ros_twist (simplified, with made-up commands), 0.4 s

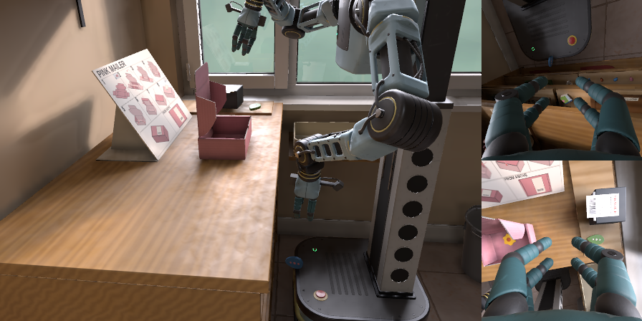R 420 -225 1008, 31 -6 -95, -20 -98 0, 28, tips 19 -22 131, 19 22 131, -19 22 131, -19 -22 131. L 206 160 610, 1 -29 -96, 20 94 -28, 40, tips 19 28 131, 19 -28 131, -19 -28 131, -19 28 131. Base. Camera 284 1083 1181, 10 -90 -41, -99 -10 -3

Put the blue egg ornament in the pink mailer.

right_twist: {linear: {x: 0.000, y: -0.001, z: 0.000}, angular: {x: 0.00, y: 0.00, z: 0.00}}
right_gripper: {position: 0.028}
right_thumb: {thumb_x: 0.000, thumb_y: 0.000, thumb_z: 0.000}
right_index: {index_x: 0.000, index_y: 0.000, index_z: 0.000}
right_middle: {middle_x: 0.000, middle_y: 0.000, middle_z: 0.000}
right_ring: {ring_x: 0.000, ring_y: 0.000, ring_z: 0.000}
left_twist: {linear: {x: 0.007, y: -0.188, z: -0.127}, angular: {x: 0.30, y: -0.11, z: -0.10}}
left_gripper: {position: 0.040}
left_thumb: {thumb_x: 0.000, thumb_y: 0.000, thumb_z: 0.000}
left_index: {index_x: 0.000, index_y: 0.000, index_z: 0.000}
left_middle: {middle_x: 0.000, middle_y: 0.000, middle_z: 0.000}
left_ring: {ring_x: 0.000, ring_y: 0.000, ring_z: 0.000}
cmd_vel: {linear: {x: 0.000, y: 0.000}, angular: {z: 0.000}}
